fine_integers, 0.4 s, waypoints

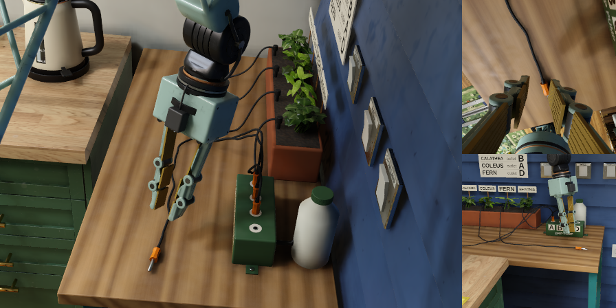R 523 -257 103, -18 21 -96, -54 -84 -8, 32. Camera -330 -349 843, 81 -2 -59, 3 -100 7
52293,-25739,10292,-28540,8317,3432,3236

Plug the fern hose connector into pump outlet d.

51589,-24193,7770,-28838,4768,7840,3237
